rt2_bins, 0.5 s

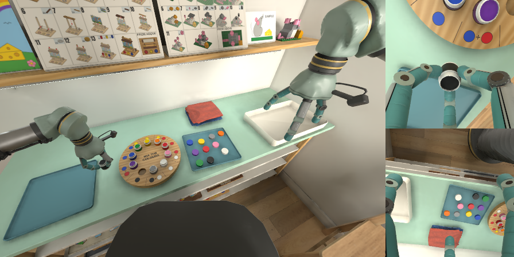R 423 -305 1114, 0 0 -100, 0 100 0, 142, tips 0 -82 147, 71 41 147, -71 41 147. L 425 382 873, 0 1 -100, -27 -96 -1, 28, tips 0 21 146, 19 -10 146, -20 -11 146. Base. Camera 108 0 1381, 72 -1 -69, -1 -100 0

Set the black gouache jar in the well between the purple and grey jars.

0 128 128 128 128 128 128 0 128 128 128 128 128 128 128 128 128 125 40 127 128 129 86 231 128 128 128 128 128 128 128 128 128 128 128 128
